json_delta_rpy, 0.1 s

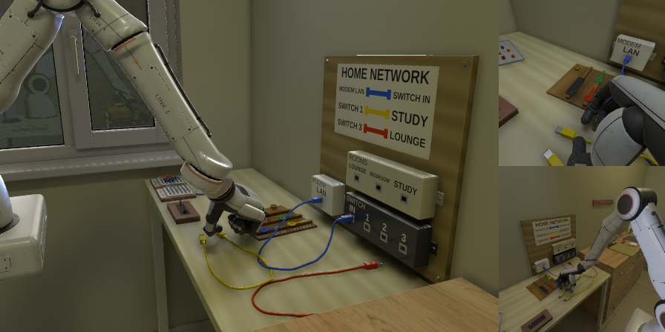R 599 19 26, -11 45 -88, 97 23 -1, 13, tips 24 42 155, 25 91 157, 9 61 105, -14 57 94, -30 55 85. Base. Camera 262 -917 462, 38 89 -26, 92 -40 0

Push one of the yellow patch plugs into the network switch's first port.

{"arm": {"position": {"x": 0.6, "y": 2.1, "z": -5.2}, "rotation": {"roll": 0.0, "pitch": 0.0, "yaw": 2.2}}}
